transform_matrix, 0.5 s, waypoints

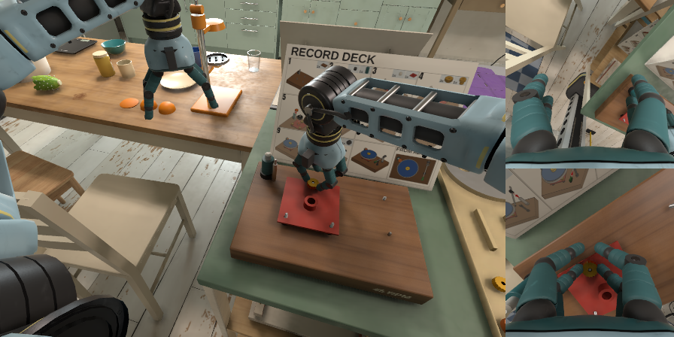R 525 76 83, 20 -7 -98, -31 -95 0, 13, tips 19 -14 131, 19 14 131, -19 18 132, -19 -17 132. L 468 380 214, -1 1 -100, 71 -70 -1, 112, tips 19 66 131, 19 -66 131, -19 -66 131, -19 66 131. Base. Camera 126 39 492, 62 31 -72, 45 -89 0
right matrix: 0.928 -0.314 0.198 0.525 -0.307 -0.949 -0.066 0.076 0.209 0.001 -0.978 0.083; gripper: 0.013; thumb: 0.019 -0.014 0.131; index: 0.019 0.014 0.131; middle: -0.019 0.018 0.132; ring: -0.019 -0.017 0.132
left matrix: 0.704 0.710 -0.006 0.468 0.710 -0.704 0.005 0.380 0.000 -0.008 -1.000 0.214; gripper: 0.112; thumb: 0.019 0.066 0.131; index: 0.019 -0.066 0.131; middle: -0.019 -0.066 0.131; ring: -0.019 0.066 0.131
base: 0.000 0.000 0.000

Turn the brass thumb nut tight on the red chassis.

right matrix: 0.706 -0.693 0.147 0.521 -0.678 -0.721 -0.144 0.070 0.206 0.002 -0.979 0.082; thumb: 0.019 -0.015 0.131; index: 0.019 0.014 0.130; middle: -0.019 0.005 0.127; ring: -0.019 -0.006 0.128
left matrix: 0.704 0.711 -0.006 0.468 0.711 -0.704 0.006 0.380 0.000 -0.008 -1.000 0.214
